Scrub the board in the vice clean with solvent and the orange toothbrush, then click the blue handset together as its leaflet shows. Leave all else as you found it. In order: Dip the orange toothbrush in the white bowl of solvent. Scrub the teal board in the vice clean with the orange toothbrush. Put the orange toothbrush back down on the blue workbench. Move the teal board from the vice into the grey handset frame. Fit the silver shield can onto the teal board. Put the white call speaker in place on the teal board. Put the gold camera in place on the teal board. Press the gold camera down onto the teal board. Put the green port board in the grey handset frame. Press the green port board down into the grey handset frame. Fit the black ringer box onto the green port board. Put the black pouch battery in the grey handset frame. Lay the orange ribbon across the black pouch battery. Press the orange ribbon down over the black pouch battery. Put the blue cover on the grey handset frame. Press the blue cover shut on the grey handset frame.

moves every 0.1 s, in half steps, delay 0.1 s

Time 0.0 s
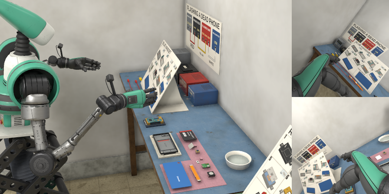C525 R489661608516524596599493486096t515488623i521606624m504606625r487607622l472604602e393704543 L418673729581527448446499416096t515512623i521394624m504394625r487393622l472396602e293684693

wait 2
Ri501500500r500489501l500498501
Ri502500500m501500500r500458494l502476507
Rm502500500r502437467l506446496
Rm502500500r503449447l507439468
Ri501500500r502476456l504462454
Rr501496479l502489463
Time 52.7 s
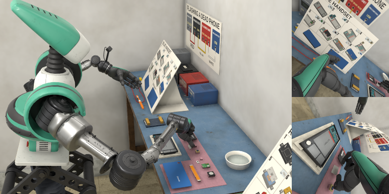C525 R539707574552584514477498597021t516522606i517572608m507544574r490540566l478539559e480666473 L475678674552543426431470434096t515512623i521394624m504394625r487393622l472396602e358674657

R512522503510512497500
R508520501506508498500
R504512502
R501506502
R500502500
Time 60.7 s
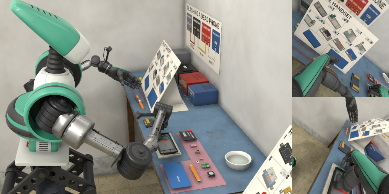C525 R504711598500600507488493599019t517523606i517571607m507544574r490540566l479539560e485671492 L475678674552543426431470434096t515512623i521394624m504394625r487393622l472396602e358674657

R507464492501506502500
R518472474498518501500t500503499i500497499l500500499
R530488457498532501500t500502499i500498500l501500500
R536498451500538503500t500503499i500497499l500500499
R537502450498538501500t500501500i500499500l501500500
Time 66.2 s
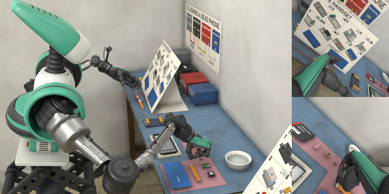C525 R543708547500600500594500533000t517535606i519554607m507544568r490541561l479540555e475666466 L475678674552543426431470434096t515512623i521394624m504394625r487393622l472396602e358674657

R458492567500506497500e518510537
R448498581500506497500e519520548
R444500585502506499500e519524558
R440500587500506497500e519524566
R443500588500506497500e517522572
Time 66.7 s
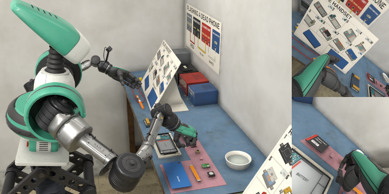C525 R532706564502600500596498529000t517535606i519554607m507544568r490541561l479540555e480670476 L475678674552543426431470434096t515512623i521394624m504394625r487393622l472396602e358674657

R443500588500506497500e513522578
R443498588500506497500e511518582
R442500586502506499500e508516584
R447502580502506499500e503512580
R464512555
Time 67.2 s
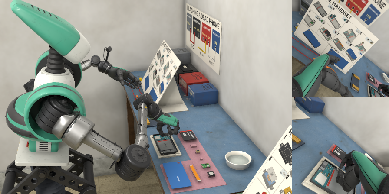C525 R518706585504600501597496524000t517535606i519554607m507544568r490541561l479540555e483675497 L475678674552543426431470434096t515512623i521394624m504394625r487393622l472396602e358674657

R480520530499502498500
R493516510500502500500
R498504501
hold
hold
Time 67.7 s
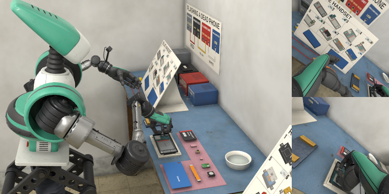C525 R511709595505600501598495521000t517535606i519554607m507544568r490541561l479540555e482677506 L475678674552543426431470434096t515512623i521394624m504394625r487393622l472396602e358674657

hold
hold
hold
hold
hold
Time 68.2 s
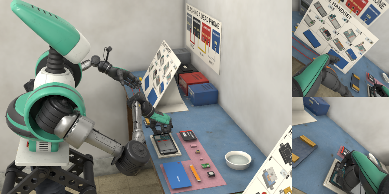C525 R511709595505600501598495521000t517535606i519554607m507544568r490541561l479540555e482677505 L475678674552543426431470434096t515512623i521394624m504394625r487393622l472396602e358674657

R503500498504506502500
R505502496507510502500
R503506498
R500508500503502500500
R500508503
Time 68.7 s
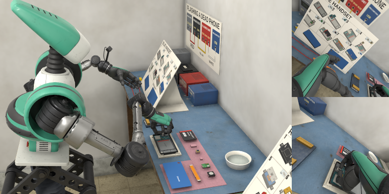C525 R512710595504600504599496516000t517535606i519554607m507544568r490541561l479540555e481678505 L475678674552543426431470434096t515512623i521394624m504394625r487393622l472396602e358674657

hold
R500502503
R500502503
hold
R498502501
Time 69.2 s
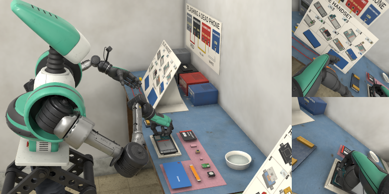C525 R512711596504600504599496516000t517535606i519554607m507544568r490541561l479540555e481679505 L475678674552543426431470434096t515512623i521394624m504394625r487393622l472396602e358674657

hold
R500502500
hold
hold
hold
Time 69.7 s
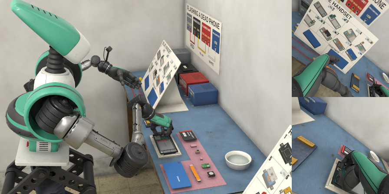C525 R512712596504600504599496516000t517535606i519554607m507544568r490541561l479540555e481679505 L475678674552543426431470434096t515512623i521394624m504394625r487393622l472396602e358674657

Rt500501500i500499500
Rt499500500i500499500
Rt500499500i500501500
Rt500498500i500502500
Rt501497500i500503500
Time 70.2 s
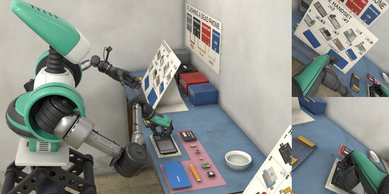C525 R512712596504600504599496516000t517535606i519554608m507544568r490541561l479540555e481679505 L475678674552543426431470434096t515512623i521394624m504394625r487393622l472396602e358674657

Ri499506500m500500502r500500502l500500502
Rt500500501m500499503l500499502
Rm499500505l500499503
R499494498m499500502r500500502
R499488498m500500502
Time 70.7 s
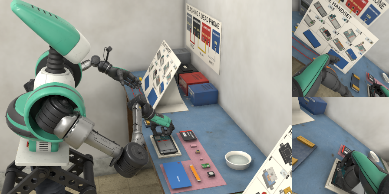C525 R512712596504600504599496516004t517533607i518560607m507543572r490541563l478539558e481679505 L475678674552543426431470434096t515512623i521394624m504394625r487393622l472396602e358674657

R500482500m500500502r500500502l501500501
R500480500
R500484500r500499502
hold
hold
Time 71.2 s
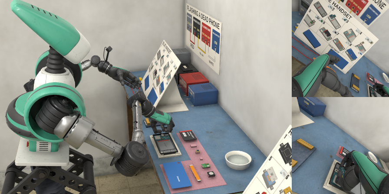C525 R512708596504600504599496516004t517533607i518561608m506543574r490541565l479539559e481678506 L475678674552543426431470434096t515512623i521394624m504394625r487393622l472396602e358674657

hold
R510492490
R523486478498498501500t500498499i500501500
R546490455
R567498432497498502500t500498500i500502500e507482440
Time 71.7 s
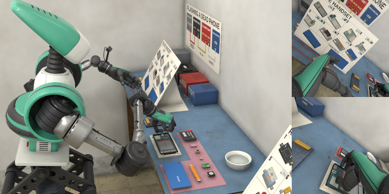C525 R513706595504600504599496516004t517533607i518561608m506543574r490540566l479539559e482677504 L475678674552543426431470434096t515512623i521394624m504394625r487393622l472396602e358674657

R577500422497498502500e505478434
R580500423497498502500t500498500i499502500e502478439
R578502424497496502500e499480446
R576502425t500498500e498482451
R570500433498498501500i500501500
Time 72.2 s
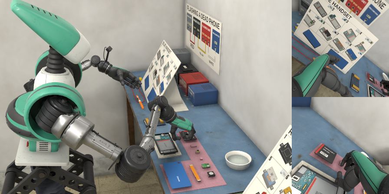C525 R534706575501600501598499519009t517530606i518564608m506543574r490540566l479539559e483672489 L475678674552543426431470434096t515512623i521394624m504394625r487393622l472396602e358674657

R558500444498498501500
R533500468
R510500487
hold
hold
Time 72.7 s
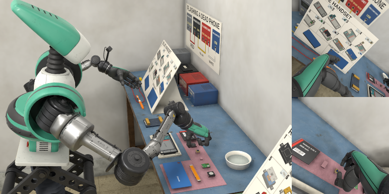C525 R546706563500600500598500520010t517529606i518565608m506543574r490540566l479539559e483669482 L475678674552543426431470434096t515512623i521394624m504394625r487393622l472396602e358675657

R500514500496506501500
R500526500493510500500
R498528501
R500520500497502500500
R500512500
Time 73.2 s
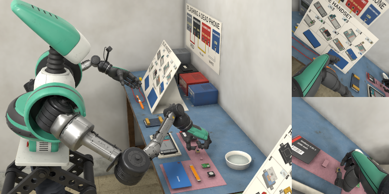C525 R546711563500600497599501516010t517529606i518565608m506543574r490540566l479539559e483671484 L475678674552543426431470434096t515512623i521394624m504394625r487393622l472396602e358675657

hold
hold
Rt500503500i500497500
Rt500505500i500495500
hold
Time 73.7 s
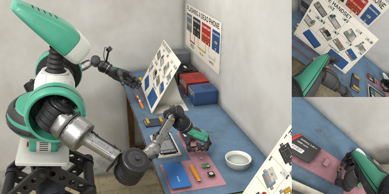C525 R546712563500600496599501516009t517530606i518564608m506543574r490540566l479539559e482671484 L475678674552543426431470434096t515512623i521394624m504394625r487393622l472396602e358675657

Ri500495500
Ri500495500
Ri500497500
Rt501500499i501498499m500500499r500501499
Rm500500497r500500497l500500498
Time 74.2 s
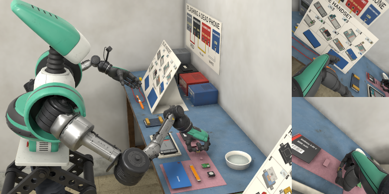C525 R546712563500600496599501516003t517533607i518559609m506543574r490540566l479539559e483671484 L475678674552543426431470434096t515512623i521394624m504394625r487393622l472396602e358675657

Rt501503498i501497498
Rt500503499m500500497r500500497l500500497
Ri500497499m500500497
Rt500502499r500501498l500501498
Rm500501498
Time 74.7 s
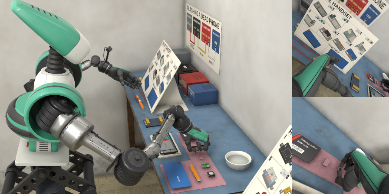C525 R546712563500600496599501516003t518533606i519559608m506543570r491540563l479539556e482671484 L475678674552543426431470434096t515512623i521394624m504394625r487393622l472396602e358675657

R499498498
R499492498
R500484500
R500476503
R493472508
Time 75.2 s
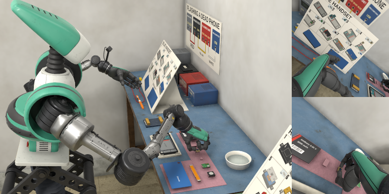C525 R546711563500600496599501516004t518533606i518559608m506544568r491541562l479540555e483671484 L475678674552543426431470434096t515512623i521394624m504394625r487393622l472396602e358675657

R478478527502500499500
R460488547503500498500
R444496565502498496500e504508532
R432498576502498496500e504510542
R430498583504498495500e501514552
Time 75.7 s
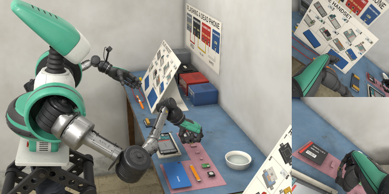C525 R538706572502600498599499516004t518533606i518559608m506544568r491541562l479540555e484671489 L475678674552543426431470434096t515512623i521394624m504394625r487393622l472396602e358675657

R428500584504496495500e500516557
R430500583504496495500e498514561
R433502578e496514561
R452510553503498498500
R473520530
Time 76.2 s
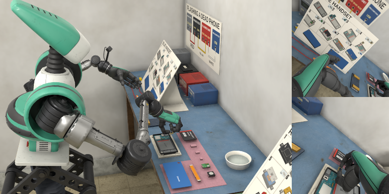C525 R519706594506600501598494519004t518533606i518559608m506544568r491541562l479540555e483675504 L475678674552543426431470434096t515512623i521394624m504394625r487393622l472396602e358674657

R488516511
hold
hold
hold
R502502499501502502500
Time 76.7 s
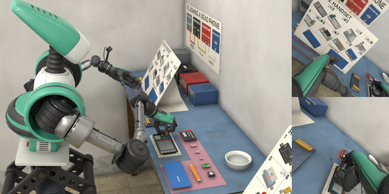C525 R515709598507600502598493519004t518533606i518559608m506544568r491541562l479540555e482677507 L475678674552543426431470434096t515512623i521394624m504394625r487393622l472396602e358674657

R503506498501504502500
R503508498
R502506499
R500504500
hold
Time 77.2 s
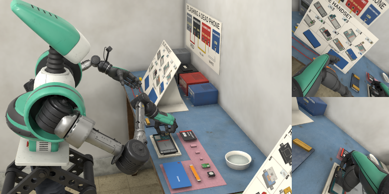C525 R516711597506600502598494518004t518533606i518559608m506544568r491541562l479540555e482677507 L475678674552543426431470434096t515512623i521394624m504394625r487393622l472396602e358674657

hold
hold
hold
R498498501
hold
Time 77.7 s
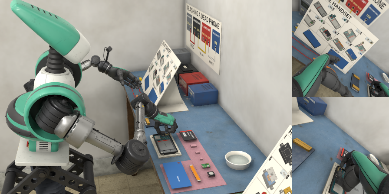C525 R516711597506600502598494518004t518533606i518559608m506544568r491541562l479540555e482677507 L475678674552543426431470434096t515512623i521394624m504394625r487393622l472396602e358674657

R500500500
hold
hold
R500500500
hold
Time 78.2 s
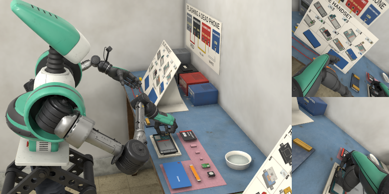C525 R516711597506600502598494518004t518533606i518559608m506544568r491541562l479540555e482677507 L475678674552543426431470434096t515512623i521394624m504394625r487393622l472396602e358674657

Rt500501500r500500499
Ri500499500
Rt500499500i500501500r500500501
Ri500502500r500500501
Rt500498500i500503500
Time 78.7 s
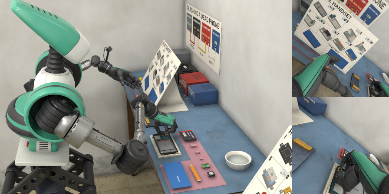C525 R516711598506600502598494518004t518533607i518558608m506544568r491541561l479540555e482677507 L475678674552543426431470434096t515512623i521394624m504394625r487393622l472396602e358674657

Rt500497500i499503500
Rt500498500i499503500
hold
R500498500i500502500m500500502r500500502l500500502
R500492500t500501500m500499503l500499503
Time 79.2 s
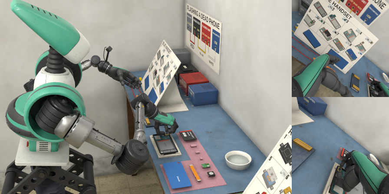C525 R516711598506600502598494518009t518530607i518563608m506544568r491541562l479540555e482677507 L475678674552543426431470434096t515512623i521394624m504394625r487393622l472396602e358674657

R500484500m500500502
R500480500m500500504r499500502l500499502
R500480500
Rr500500502l500500501
Rr500500501
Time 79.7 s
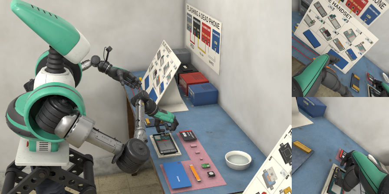C525 R516707598506600502598494517008t518531607i518564608m506544573r490540565l478539559e482676508 L475678674552543426431470434096t515512623i521394624m504394625r487393622l472396602e358674657

hold
hold
R512504503
R524510505499500498500
R521514504
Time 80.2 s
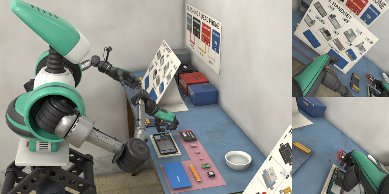C525 R517707598506600502598494518008t518531607i518564608m506544574r490540566l478539559e482676508 L475678674552543426431470434096t515512623i521394624m504394625r487393622l472396602e358674657

R508514501
R500512500
R499508498
R499506498
R500506500
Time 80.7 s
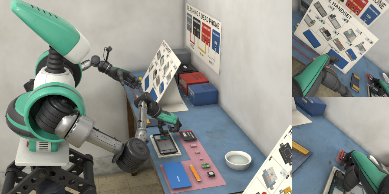C525 R519710599507600502598493518008t518531606i518564608m506544574r490540566l478539559e482677509 L475678674552543426431470434096t515512623i521394624m504394625r487393622l472396602e358674657

R500506500t500499500
hold
Rt500498501
hold
Rt500498502
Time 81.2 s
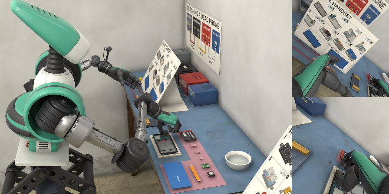C525 R519711599507600502598493518008t517531605i518564608m506544574r490540566l478539559e482677509 L475678674552543426431470434096t515512623i521394624m504394625r487393622l472396602e358674657

R502498499
R502490499
R504474495t500498502e511486494
R510462483t500500501i500499499
R526472451498498501500t500501499
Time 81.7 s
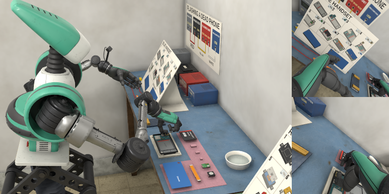C525 R520710598506600502598493518009t518530607i518564608m506544574r490540566l478539559e483676509 L475678674552543426431470434096t515512623i521394624m504394625r487393622l472396602e358674657

R541490422
R549502406500498503500i500499500
R551504402500500503500i500500501e494488415
R551504402498500504500t500502499i500498499e490482417
R552502403498498504500t500501500i500499500e485482424
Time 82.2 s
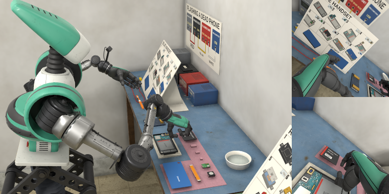C525 R529705581505600501598495519008t518531606i518563608m506544574r490540566l478539559e483673491 L475678673552543426431470434096t515512623i521394624m504394625r487393622l472396602e358675657

R551502404500498503500t500502500i500497499e482482429
R550504403500500503500t500500501i500499501e480480433
R550502403500500503500t500501499i500498499
R551502404500498503500t500500501i500501500
R547504410500498503500t500499500
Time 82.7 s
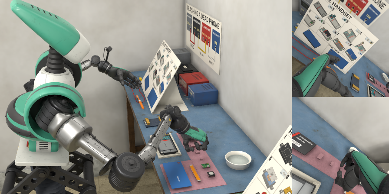C525 R544706552502600500598498520005t518532606i518561608m506544574r490540566l478539559e479668472 L475678674552543426431471434096t515512623i521394624m504394625r487393622l472396602e358674657

R540502423t500499501
R524500455
hold
R500500500498500501500
hold
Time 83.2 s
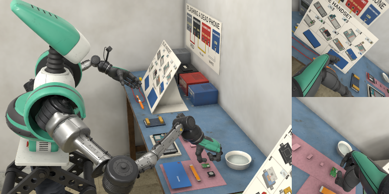C525 R553707537500600500598500521007t518532607i518562608m506544574r490540566l478539559e475665465 L475678673552543426431470434096t515512623i521394624m504394625r487393622l472396602e358674657

hold
R500512500
R500526500
R500528500502502499500
R500520500
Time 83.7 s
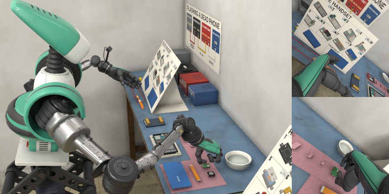C525 R552710537500600499598500521007t518532607i518562608m506544574r490540566l478539559e475666465 L475678674552543426431470434096t515512623i521394624m504394625r487393622l472396602e358674657

R499510498500500500500
hold
R500500500
Rt500503499i500498500
Rt500505499i500495500
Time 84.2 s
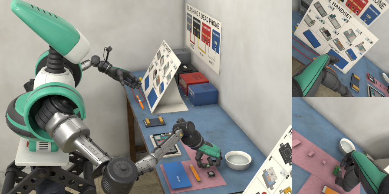C525 R552713537500600500598500520007t518532607i518562608m506544574r490540566l478539559e474667465 L475678674552543426431470434096t515512623i521394624m504394625r487393622l472396602e358674657

Rt500505500
Ri501495500
Rt500498500i500499500
Rt500499499i500498499m500500499r500500499
Rt500500499i500498499m500500497r500500497l501500498
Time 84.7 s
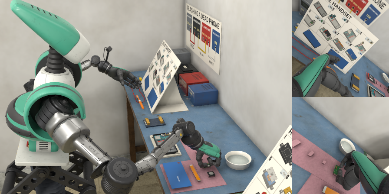C525 R552713537500600500598500520000t518536607i519557608m506544574r490540566l478539559e474667465 L475678674552543426431470434096t515512623i521394624m504394625r487393622l472396602e358674657

hold
Rt500500501i500500501m500499500r500500499l501500500
Rt500501500i500499500m500500502r500500502
Rt500502499m500500501r500500501l500501500
Ri500498499m500501498r500501498l500501498
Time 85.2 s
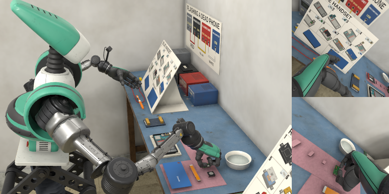C525 R552713537500600500598500520000t518536606i519556608m506543572r490540564l479539558e474667465 L475678674552543426431470434096t515512623i521394624m504394625r487393622l472396602e358674657

R500494500m500500497r500500497
R500488500m500500497r500500497l500500498
R498478501m500500498r500500498
R496470501l500500499
R483472510
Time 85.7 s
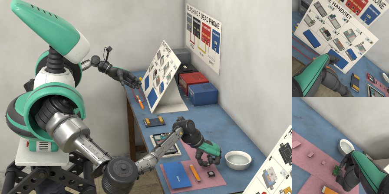C525 R552710537500600500598500520000t518536606i519556608m507544569r490541561l479540556e475666465 L475678674552543426431470434096t515512623i521394624m504394625r487393622l472396602e358674657

R464482525500500497500
R441492542501500494500
R424498555501500492500
R414500562501500492500
R411500564502500493500
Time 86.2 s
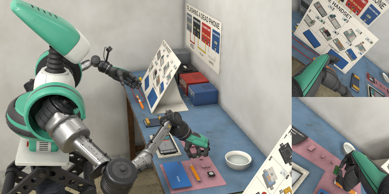C525 R541706545504600501598495520000t518536606i519556608m507544569r490541561l478540555e474667465 L475678674552543426431470434096t515512623i521394624m504394625r487393622l472396602e358674657

R412500563502500493500e502522523
R416502561502500493500
R433508548501500494500
R460518527
R483518510
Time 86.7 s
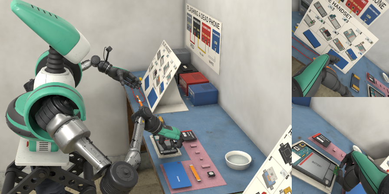C525 R519706561512599503597488520000t517536606i519556608m507544569r490541561l478540555e473674471 L475678674552543426431470434096t515512623i521394624m504394625r487393622l472396602e358674657

R495510504
hold
hold
R500500500502504499500
R502500499506510498500
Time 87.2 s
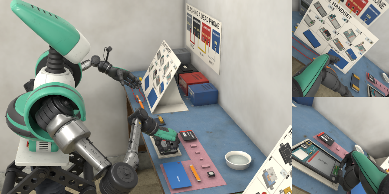C525 R517709562512599502597488520000t517536606i519556608m507544569r490541561l478540555e473676472 L475678674552543426431470434096t515512623i521394624m504394625r487393622l472396602e358674657

R502504499
R500506497
hold
R499504498
hold
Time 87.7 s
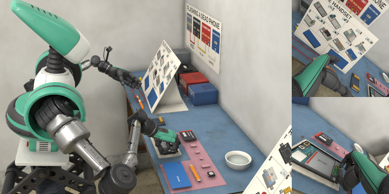C525 R517710562512599504598487515000t517536606i519556608m507544569r490541561l478540555e472677472 L475678674552543426431470434096t515512623i521394624m504394625r487393622l472396602e358674657

R499504498
hold
R497502500
hold
hold
